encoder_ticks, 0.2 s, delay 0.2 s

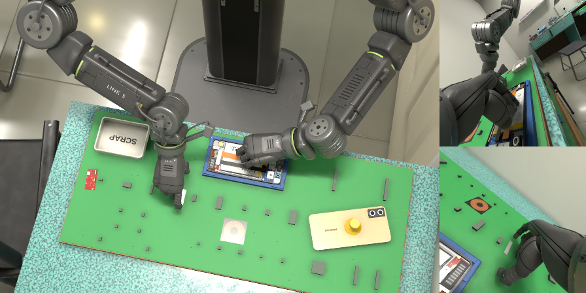R joints 49 23 -89 91 14 -62 86, 499 -6 30, 0 13 -99, 100 4 1, 45, tips 12 0 101, 13 78 102, 5 37 62, -8 34 56, -18 33 50. L joints 1 34 -25 97 88 -54 -68, 390 110 37, 2 -39 -92, -30 88 -38, 0, tips 17 -37 67, 14 -40 104, 5 -36 63, -8 -34 55, -19 -33 50. Torso joints 898. Base. Camera 871 203 1462, -32 -10 -94, -22 98 -3
2610,2311,1038,3083,2211,1348,3029,45,12,0,101,13,78,102,5,37,62,-8,34,56,-18,33,50,2063,2439,1763,3157,3052,1431,1273,0,17,-37,67,14,-40,104,5,-36,63,-8,-34,55,-19,-33,50,898,0,0,2048

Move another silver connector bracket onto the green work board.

2616,2316,1043,3111,2218,1324,3028,27,13,13,90,13,66,91,5,36,62,-8,34,56,-18,33,49,2064,2434,1760,3147,3050,1432,1266,0,18,-37,67,13,-47,106,5,-36,63,-8,-34,55,-19,-32,51,897,0,0,2048
